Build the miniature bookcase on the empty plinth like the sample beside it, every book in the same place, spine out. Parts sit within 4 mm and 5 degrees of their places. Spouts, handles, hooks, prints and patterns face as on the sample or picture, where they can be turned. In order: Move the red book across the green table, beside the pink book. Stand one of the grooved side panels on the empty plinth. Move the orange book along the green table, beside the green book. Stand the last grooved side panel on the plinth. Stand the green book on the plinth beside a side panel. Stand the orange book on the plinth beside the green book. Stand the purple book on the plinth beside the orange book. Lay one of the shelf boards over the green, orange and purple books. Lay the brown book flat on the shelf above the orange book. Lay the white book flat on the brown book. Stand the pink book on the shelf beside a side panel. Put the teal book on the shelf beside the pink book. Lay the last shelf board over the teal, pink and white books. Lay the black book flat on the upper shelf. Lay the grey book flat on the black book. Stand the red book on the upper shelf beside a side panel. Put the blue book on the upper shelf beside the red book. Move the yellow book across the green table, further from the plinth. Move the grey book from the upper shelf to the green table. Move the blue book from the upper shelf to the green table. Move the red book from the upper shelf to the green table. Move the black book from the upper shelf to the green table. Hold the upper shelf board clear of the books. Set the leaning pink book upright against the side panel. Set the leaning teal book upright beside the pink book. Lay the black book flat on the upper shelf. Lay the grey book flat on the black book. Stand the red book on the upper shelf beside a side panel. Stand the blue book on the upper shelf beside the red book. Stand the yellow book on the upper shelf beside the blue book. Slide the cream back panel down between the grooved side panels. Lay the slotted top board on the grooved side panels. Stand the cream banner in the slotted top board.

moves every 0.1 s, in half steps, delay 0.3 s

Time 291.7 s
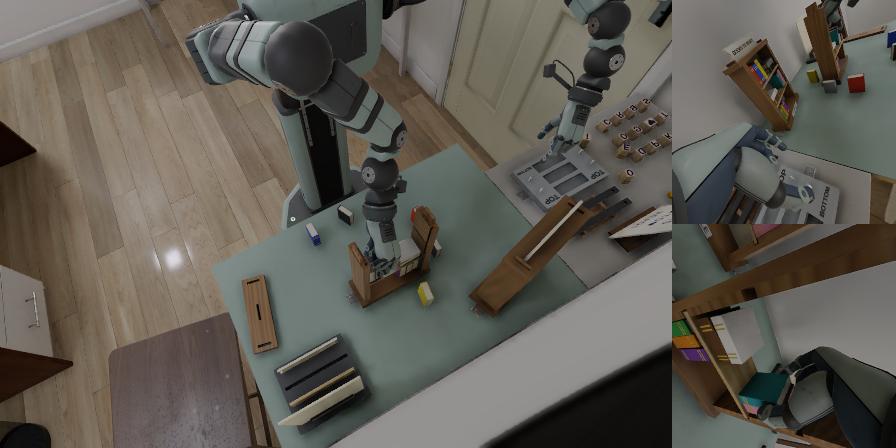C563 R505687321461590480546500411028t513511605i513564605m505538553r491537546e479586355 L605687389470595505514500599037t513495604i513427605m505464562r492466556e600617470

Rm500500505r500499505
Rm500499504r500500504
R497492501m500499504r500499503
R499480502
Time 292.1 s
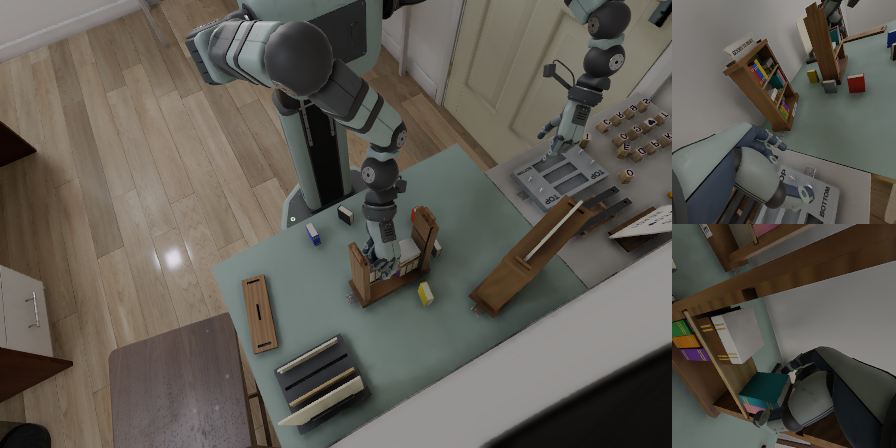C563 R504688321461590480546500411038t513505605i513573605m505538558r491535551e479586355 L605687389470595504514500599037t513495604i513427605m505464562r492466556e600617470

R496458503503500499500
R490432506508500497500
R482410509513498496500
R476392512520496492500
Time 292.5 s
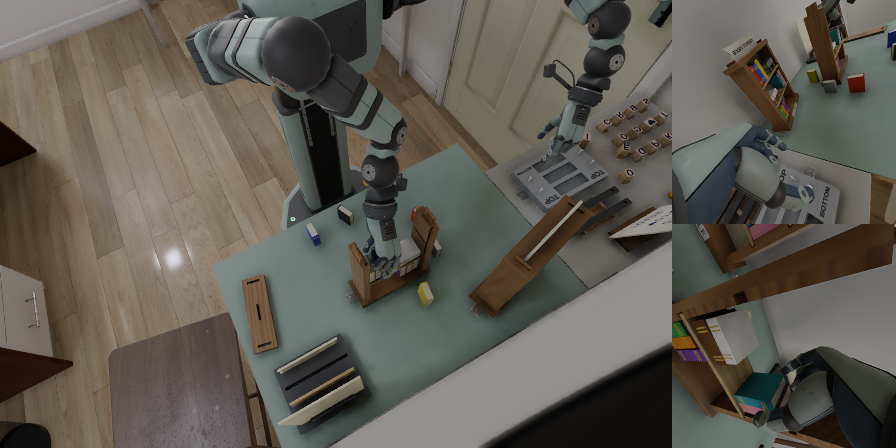C563 R505686321461590480546500411038t513505605i513574605m505536562r491534555e479585355 L605687389470595505514500599037t513495604i513427605m505464562r492466556e600617470

R471384512523496491500
R468386510525496491500
R461410505523494490500e384466502
R447442497521490486500
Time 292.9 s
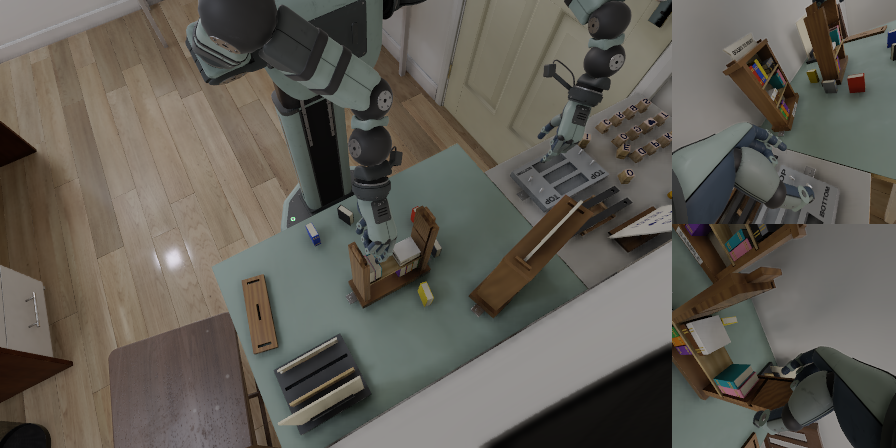C563 R501664323465593490548508413038t513505605i513574605m505536562r491534555e463569357 L605687389470595504514500599037t513495604i513427605m505464562r492466556e600617470

R429478485521484482500
R411512476522478475500
R400544470521476473500
R400564466517476473500
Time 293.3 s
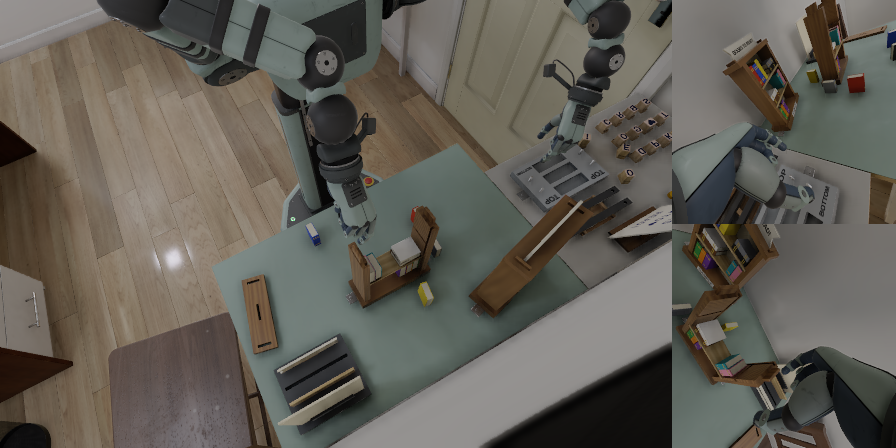C563 R492647323475597503555517419038t513505605i513574605m505536562r491534555e437560358 L605687389470595504514500599037t513495604i513427605m505464562r492466556e600617470

R405576466514476473500
R411580467513478475500
R415584469510478476500
R416588467510478476500
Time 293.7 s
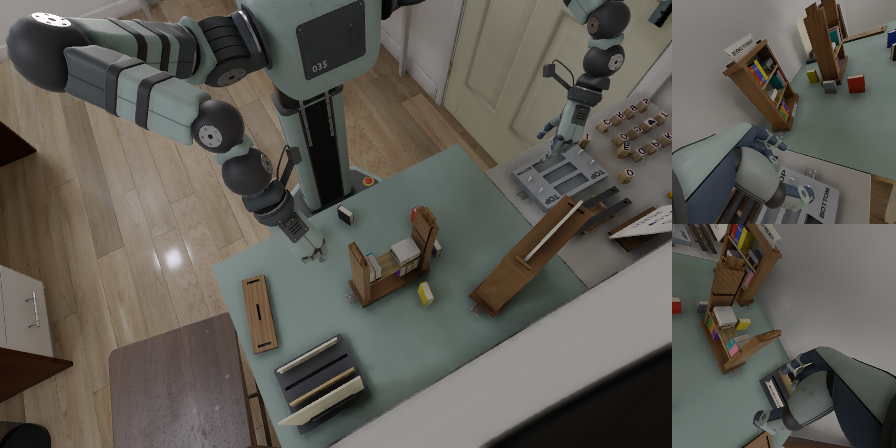C563 R472657316493599515572515433038t513505605i513574605m505536562r491534555e403575353 L605687389470595504514500599037t513495604i513427605m505464562r492466556e600617470

R425580470508480480500
R434572475505484482500
R453552482503488486500
R468534488502492492500
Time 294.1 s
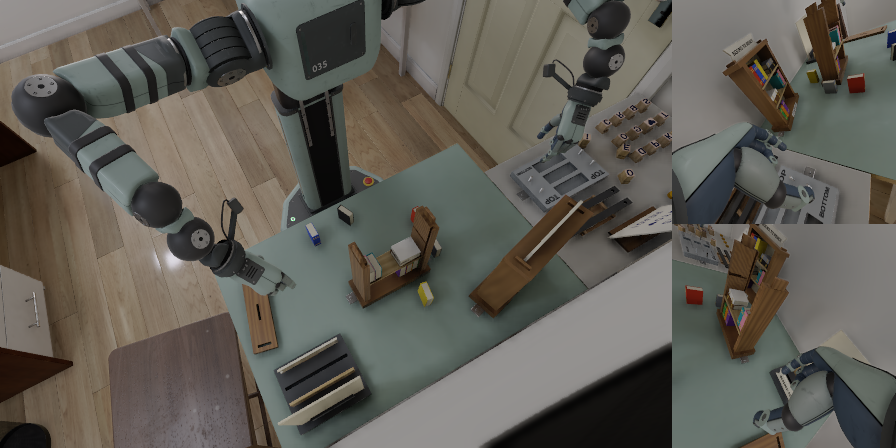C563 R456674310506597522583507445038t513505605i513574605m505536562r491534555e383598354 L605687389470595504513500599037t513495604i513427605m505464562r492466556e600617470

R485516494502496496500
R496504500
hold
hold
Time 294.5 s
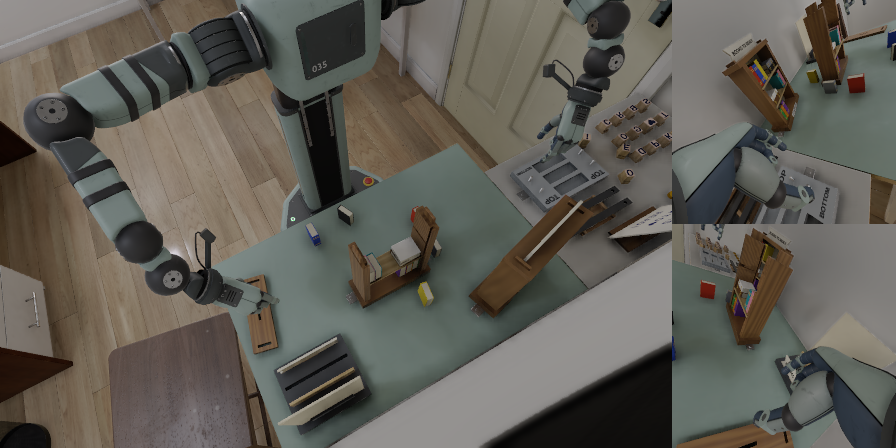C563 R445687305514595527589500454038t513505605i513574605m505536562r491534555e381605353 L605687389470595505514499599037t513495604i513427605m505464562r492466556e600617470

hold
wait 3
B500496500
B500483499
B499469498
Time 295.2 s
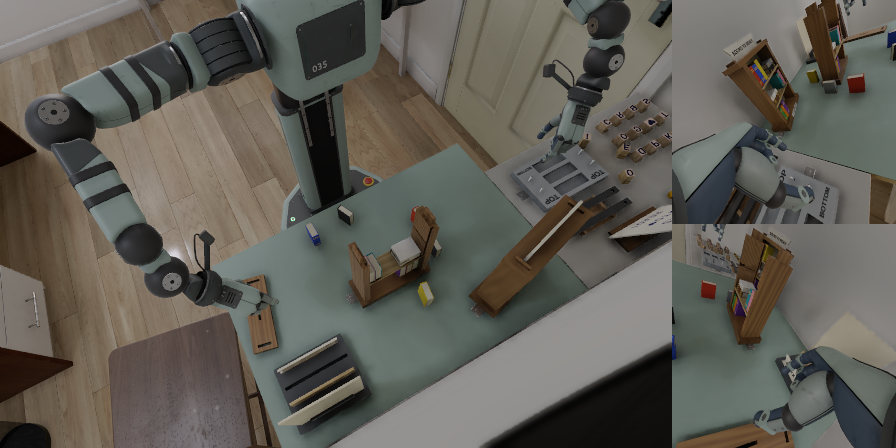C563 R445687305514595527589500454038t513505605i513574605m505536562r491534555e382606353 L605687389470595505514499599037t513495604i513427605m505464562r492466556e600617470

B499460498
R486504497 B500460498
B500470498
L507502504499500502500 B500487499
